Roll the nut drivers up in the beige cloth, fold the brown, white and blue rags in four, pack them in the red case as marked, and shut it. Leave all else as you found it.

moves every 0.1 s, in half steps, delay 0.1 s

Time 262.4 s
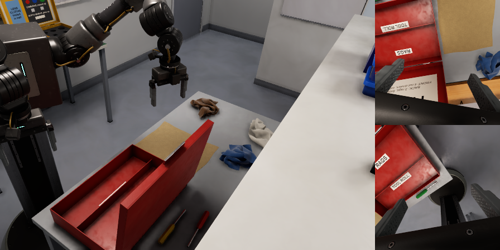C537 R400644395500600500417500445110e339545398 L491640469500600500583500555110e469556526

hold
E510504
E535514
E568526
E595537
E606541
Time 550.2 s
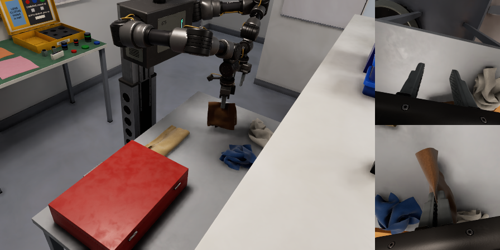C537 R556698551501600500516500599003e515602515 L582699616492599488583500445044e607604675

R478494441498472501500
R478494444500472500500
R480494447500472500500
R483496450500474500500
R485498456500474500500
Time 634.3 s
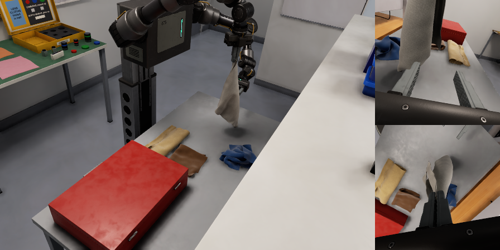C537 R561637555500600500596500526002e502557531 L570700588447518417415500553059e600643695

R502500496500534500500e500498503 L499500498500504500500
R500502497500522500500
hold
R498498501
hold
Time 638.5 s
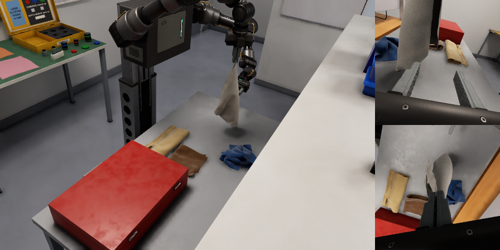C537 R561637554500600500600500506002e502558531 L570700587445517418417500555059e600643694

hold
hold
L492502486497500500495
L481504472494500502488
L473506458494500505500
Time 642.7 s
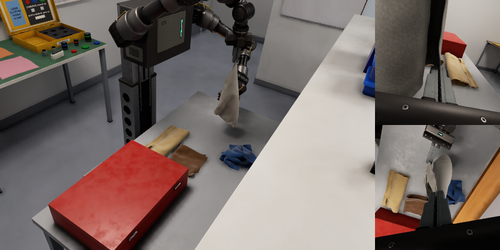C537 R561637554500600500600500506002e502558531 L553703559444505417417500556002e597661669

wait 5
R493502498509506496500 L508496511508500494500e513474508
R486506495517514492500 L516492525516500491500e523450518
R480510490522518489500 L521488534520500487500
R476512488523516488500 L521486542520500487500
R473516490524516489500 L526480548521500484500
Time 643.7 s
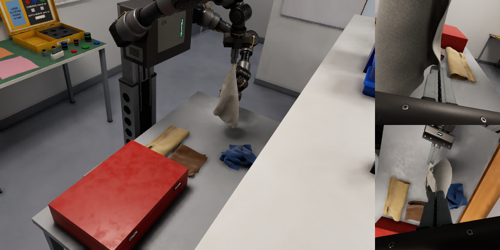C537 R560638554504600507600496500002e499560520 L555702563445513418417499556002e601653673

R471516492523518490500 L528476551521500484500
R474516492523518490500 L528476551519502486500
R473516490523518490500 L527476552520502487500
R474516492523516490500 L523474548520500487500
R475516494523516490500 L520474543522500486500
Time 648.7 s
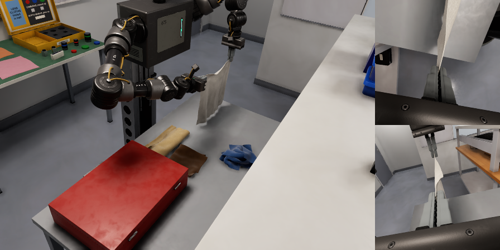C537 R530661556555518581583500444002e435635471 L567662611500600500417500556002e593565660

R507522492 L508522497
R512522489 L512522493e506512491
R516522488 L517520490
R522520486 L524520485
R528518481500500500500 L530520480
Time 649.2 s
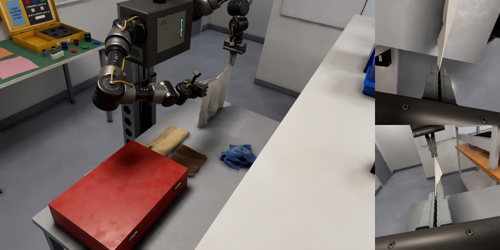C537 R532667554555518582583500444002e437637471 L570667609499600500417499556002e595569658

R535516476501500502500 L535518476
R538516474502500503500 L536516475
R540514473504500505500 L538512474
R541512472504500505500 L541512472
R541514472505502506500 L542514473
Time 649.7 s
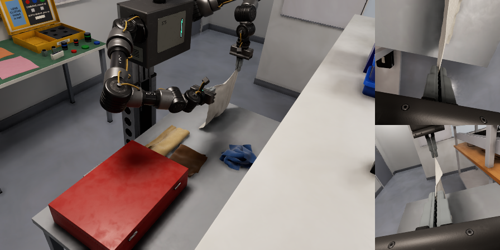C537 R542671548554517582583503444002e443639472 L579672603499600500417499556002e597574655

R541516474503502508500e534500505 L541516474e502512483
R539522476502500506500 L538520474e503512480
R536524475501500504500 L536524475
R535532476502500506500 L535532476
R535538476502500506500 L535538476
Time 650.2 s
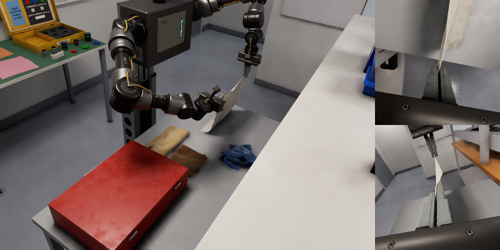C537 R551675542554518583583508444002e451641474 L588676597499600500417499556002e598578650

R536542478502500506500 L535542476
R535544476502502506500 L533544478
R533546478502502506500 L532546479
R530548480502500506500 L532546479
R528546481501500504500 L530546480
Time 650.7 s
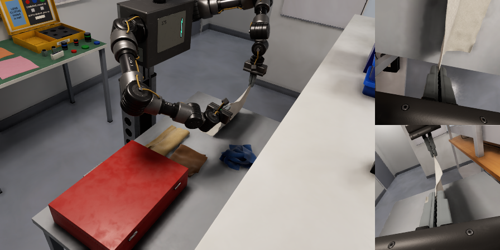C537 R560687535553519583582514445002e460645477 L597688590499600500417499556002e600586644

R527544482501500504500 L527544482e509548486
R524540485502500506500 L522540486e508546487
R519536488502500506500 L519536488
R514528492502500506500 L514528489
R510520493501502504500 L510520493
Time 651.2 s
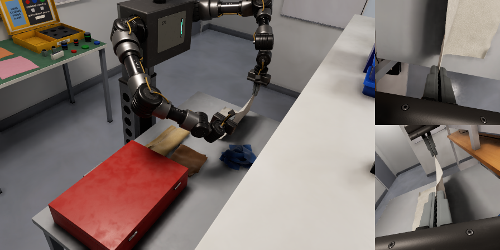C537 R566698531551520584582519445002e469650482 L604699586499600500417499556002e602597639

R505512496
L502502499
hold
hold
R500498500501498502500
hold
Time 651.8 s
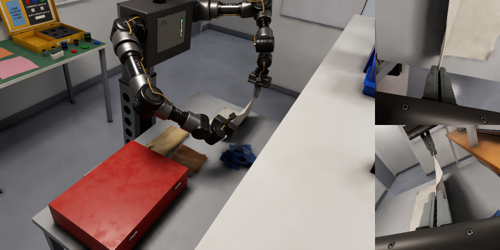C537 R567700531552520583581520445002e471652483 L604700585500600500417500556002e602599638

hold
hold
L498500501
R498500501499500498500
R494500502494500492500 L495500504
R489502506488498484500 L489500506
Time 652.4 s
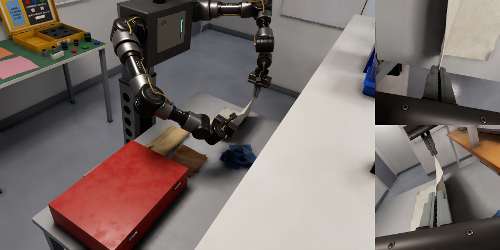C537 R567700531551520584581520446002e471651483 L604700586500600500417500556002e602599638

R484502509484496479500 L484502509
R481502512484496479500 L483502510
R480506513484496479500 L480504513
R478506514484496479500 L480506513
R476506515484496479500e483492490 L478506514
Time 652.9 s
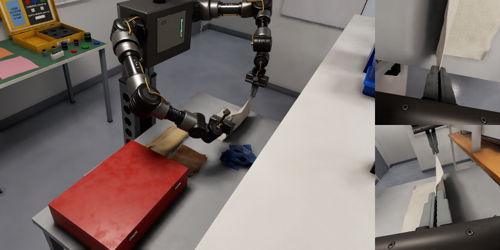C537 R563700533552522582584500446002e467650481 L601701588500600500417500556002e602599640

R474506515484496479500e482490489 L476506515
R474508515484496479500e481494492 L476508515
R475508516486496481500e482498493 L475508516
R476508515487496480500e481500494 L476508515
R476510515484496479500e485498494 L478510514
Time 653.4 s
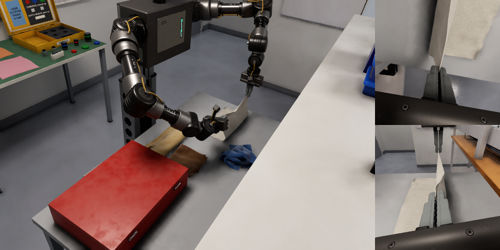C537 R558702536553524581584480450002e463649479 L595703591500600500417500556002e603600642

R478512514483494480500 L480512513499500498500
R478510514482492483500 L480512513
R478514514481492484500 L480514513498500497500
R478516514479492486500 L480516513498500497500
R478518514480492487500 L480518513498500497500
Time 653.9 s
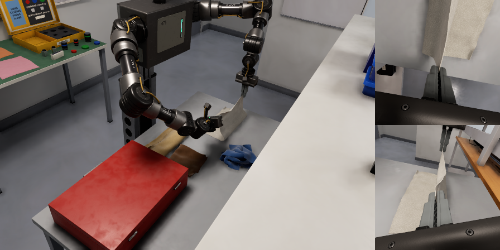C537 R552705540553527580581457460002e460648478 L590706595501600499417502556002e604602643

R480520513480492487500 L480518513498500497500
R481522514481492484500 L481520512498500497500
R480522513481492484500 L481522512498500497500
R480522513479492486500 L481522512498500497500
R481520512479492486500 L481522512498500497500
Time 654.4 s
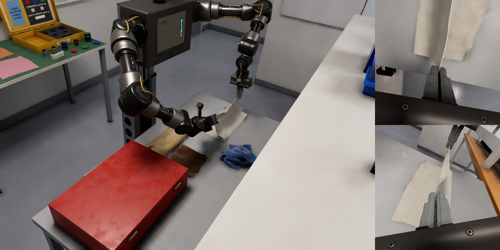C537 R546711544552534578577441475002e459646477 L585711598504600497417505556002e604605644

R484520512481492484500 L483520510498500497500
R483522510479492486500 L484520509498500497500
R483522510479490488500 L486520508498500497500
R484520509477488490500e517484500 L486522508498500497500e502526499
R486522511476486491500 L487522510498500497500e502530503
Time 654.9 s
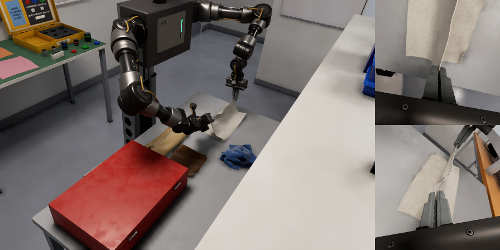C537 R542716547551542575570429492002e459645477 L580716600507600495417509556002e605610643

R487522510474486492500 L489522508498500497500e504534505
R487524510475486494500 L489522508496500495500e501530502
R489524508477488492500 L488522507e500526497
R487522510477488492500 L489522506499500496500e500522493
R489520506476486491500 L491520504499500496500
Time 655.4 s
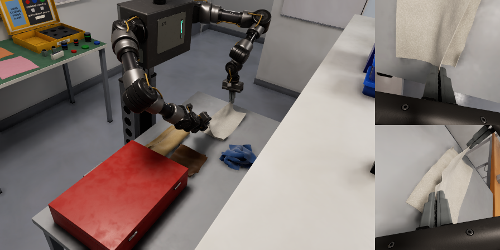C537 R539722549546554571564425516002e464642477 L577722602510599492418512556002e605618643

R490520507476486491500e512494506 L492520506498500497500
R490522507474486492500e505506504 L492522506498500497500
R492518506475486494500 L494520505498500497500
R491518504476486495500 L494518505
R492520506478486497500 L495518504499500498500
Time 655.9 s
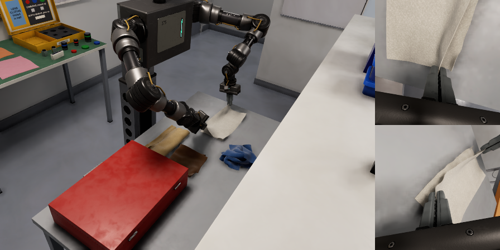C537 R536727551542565563555426539002e467641478 L575727604513599491418516555002e604623642

R492518506478486497500e519500508 L497518502
R495516504478484497500e512504506 L497514502499500498500
R496512501480486497500 L497510502e499518506
R498506501486490498500 L497504500499500498500e502516509
R498502501 L500502500
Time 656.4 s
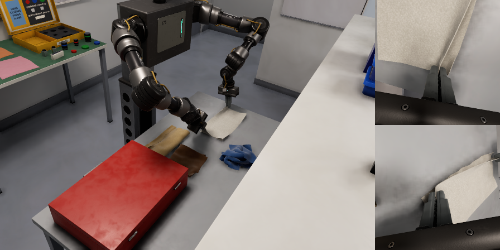C537 R535731552537575555547434559002e472641480 L574731604514599491418517555002e604627642

hold
hold
hold
R500498500500500500510 L500498500500500500510
R500498500500500500508 L500498500500500500516
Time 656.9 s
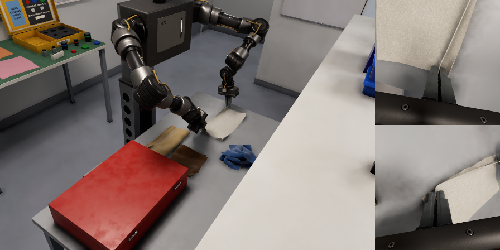C537 R534732552536577553545436562002e473640480 L574732604514598490418517555002e604628643

R499498498
R499496498500500500508 L498500501500500500512
R498496497 L498498501
R498494497500500500510 L498498501500500500509
R496494495 L498496501
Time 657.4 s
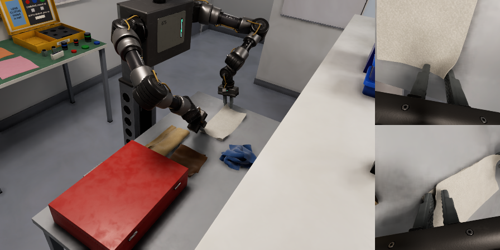C537 R534731551536577553545436562015e473640480 L574731604514598490418517555026e604628643

R497490492500500500503 L498494501500500500505
R492486486 L498482501501500502500
R487478480497500502503 L498468504502500503504
R485470476 L498454507502500503500
R489464478494498502509 L497446510504500505500
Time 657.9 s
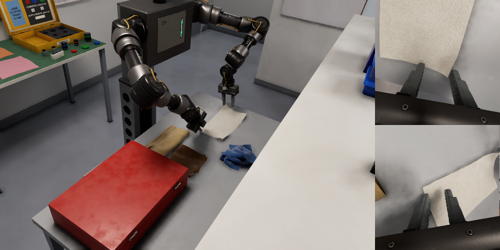C537 R532728548536577553546436562026e470637478 L574728605513599491418516555044e605625643

R500464487489498506500 L504440512502496509500
R518464497483498510508 L510438517500492513500
R536464505480498513500 L518438524496488515500
R550462510478498514508 L524436529496488515500e510446583
R556462511478500514500 L527436532496488515500e504448585
